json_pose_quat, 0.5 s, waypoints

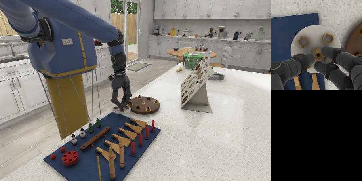R 697 -45 96, -2 5 -100, 0 100 5, 3, tips 0 -14 176, 15 17 179, -15 6 176. Base. Camera 1273 -557 530, -62 67 -42, 73 68 0
{"arm": {"position": [0.697, -0.045, 0.096], "rotation": [0.008, 0.002, -1.000, -0.025], "gripper": 0.003, "thumb": [0.000, -0.014, 0.176], "index": [0.015, 0.017, 0.179], "middle": [-0.015, 0.006, 0.176]}, "base": [0.000, 0.000, 0.000]}

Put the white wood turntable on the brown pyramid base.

{"arm": {"position": [0.706, 0.081, 0.096], "rotation": [0.013, 0.009, -0.999, -0.029], "gripper": 0.000, "thumb": [0.000, -0.008, 0.174], "index": [0.015, 0.007, 0.176]}, "base": [0.000, 0.000, -0.001]}
